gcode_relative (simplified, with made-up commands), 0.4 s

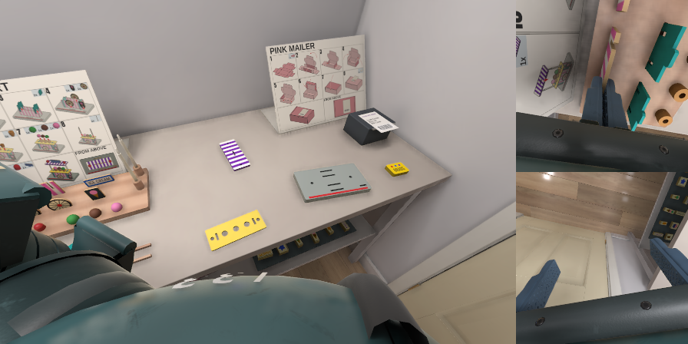R 331 -335 1143, 0 0 -100, 30 95 0, 110. L 47 824 862, 0 0 -100, -69 -73 0, 3. Base. Head 26 47. Camera 102 35 1285, 62 30 -73, 43 -90 0

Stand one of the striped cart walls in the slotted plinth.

T2 G91 G1 X0.8 Y-1.7 Z73.5 A0.0 B0.0 C0.0 S0.1
